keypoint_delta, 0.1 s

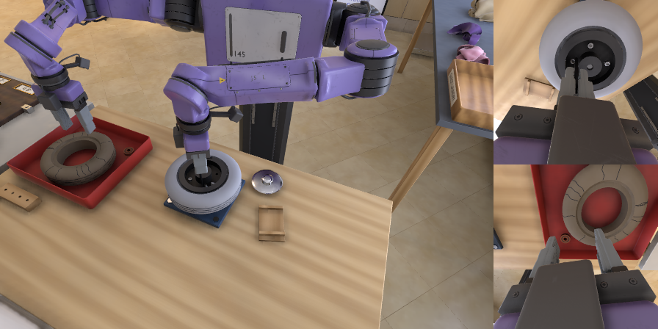R -429 466 563, 0 100 0, -98 0 21, 56. L -100 489 447, -1 100 0, -17 0 99, 8. Base. Camera 637, 1 73 68, 100 -2 0

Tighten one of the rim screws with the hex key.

R500500500 L501503499502500492499500508 B500500500
